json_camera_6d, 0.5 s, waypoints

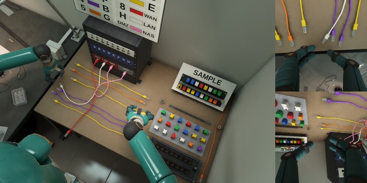R 14 90 1039, 13 -23 97, -97 -23 8, 42, tips 0 -30 145, 12 29 147, -12 29 147. L -448 -81 1255, -5 44 90, -53 75 -39, 31, tips 0 25 145, 12 -23 147, -12 -24 146. Base. Camera 1171, 3 -43 -90
{"right": {"position": [0.014, 0.090, 1.039], "rotation": [-0.205, 0.947, 0.248, -0.970, -0.230, 0.076], "gripper": 0.042, "thumb": [0.000, -0.030, 0.145], "index": [0.012, 0.029, 0.147], "middle": [-0.012, 0.029, 0.147]}, "left": {"position": [-0.448, -0.081, 1.255], "rotation": [0.846, 0.496, -0.197, -0.532, 0.751, -0.391], "gripper": 0.031, "thumb": [0.000, 0.025, 0.145], "index": [0.012, -0.023, 0.147], "middle": [-0.012, -0.024, 0.146]}, "base": [0.000, 0.000, 0.000]}

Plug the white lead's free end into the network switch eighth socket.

{"right": {"position": [0.014, 0.089, 1.039], "rotation": [-0.206, 0.946, 0.248, -0.970, -0.231, 0.076], "gripper": 0.042, "thumb": [0.000, -0.030, 0.145], "index": [0.012, 0.029, 0.147], "middle": [-0.012, 0.029, 0.147]}, "left": {"position": [-0.443, -0.072, 1.254], "rotation": [0.745, 0.615, -0.259, -0.665, 0.655, -0.359], "gripper": 0.022, "thumb": [0.000, 0.021, 0.145], "index": [0.012, -0.019, 0.146], "middle": [-0.012, -0.019, 0.146]}, "base": [0.000, 0.000, 0.000]}
